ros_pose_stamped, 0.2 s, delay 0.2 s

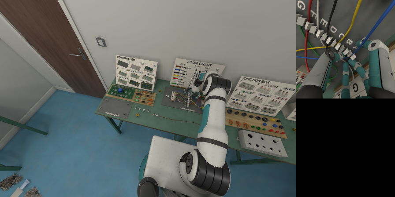R 742 -59 873, 0 -1 -100, 96 -28 0, 18, tips 0 -16 147, 53 -17 146, 9 13 147, -11 16 147, -53 -17 147. Base. Camera 12 204 1760, 53 14 -83, 25 -97 0
pose: {position: {x: 0.7417, y: -0.0593, z: 0.8729}, orientation: {x: 0.801, y: 0.599, z: -0.002, w: 0.002}}
gripper: {position: 0.0183}
thumb: {thumb_x: 0.0000, thumb_y: -0.0163, thumb_z: 0.1467}
index: {index_x: 0.0529, index_y: -0.0170, index_z: 0.1464}
middle: {middle_x: 0.0095, middle_y: 0.0130, middle_z: 0.1471}
ring: {ring_x: -0.0106, ring_y: 0.0158, ring_z: 0.1467}
little: {little_x: -0.0528, little_y: -0.0169, little_z: 0.1465}
base: {forward: 0.0000, left: 0.0000, turn_left: 0.000}

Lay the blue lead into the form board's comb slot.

pose: {position: {x: 0.7397, y: -0.0626, z: 0.8738}, orientation: {x: 0.836, y: 0.549, z: -0.003, w: 0.002}}
gripper: {position: 0.0181}
thumb: {thumb_x: 0.0000, thumb_y: -0.0164, thumb_z: 0.1468}
index: {index_x: 0.0531, index_y: -0.0170, index_z: 0.1465}
middle: {middle_x: 0.0100, middle_y: 0.0139, middle_z: 0.1471}
ring: {ring_x: -0.0103, ring_y: 0.0146, ring_z: 0.1466}
little: {little_x: -0.0525, little_y: -0.0168, little_z: 0.1465}
base: {forward: -0.0001, left: 0.0000, turn_left: 0.000}
